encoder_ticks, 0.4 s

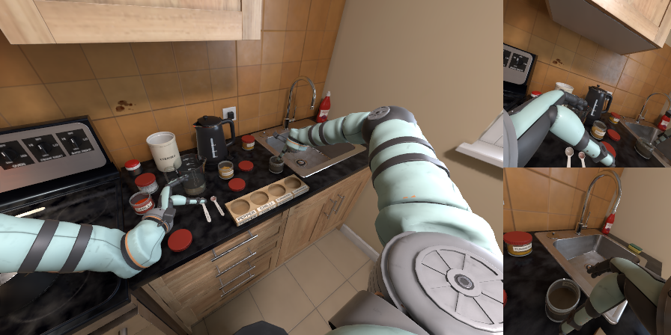R joints 88 72 -120 71 -127 37 -67, 603 -531 109, 41 17 -90, 40 -92 0, 81, tips 13 -10 103, 18 89 104, 3 90 105. L joints 103 31 -117 112 3 -73 -135, 478 -94 208, 25 -91 -33, -96 -20 -19, 81, tips 13 10 103, 18 -89 104, 3 -89 105. Torso joints 348. Base. Camera 87 -46 577, 67 -41 -62, -51 -86 2
3052,2871,682,2855,604,2465,1289,81,13,-10,103,18,89,104,3,90,105,3220,2406,721,3326,2087,1217,507,81,13,10,103,18,-89,104,3,-89,105,348,0,0,2048

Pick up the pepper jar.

2992,2804,700,2749,656,2423,1267,81,13,-10,103,18,89,104,3,90,105,3220,2406,721,3324,2087,1218,507,81,13,10,103,18,-89,104,3,-89,105,348,0,0,2048
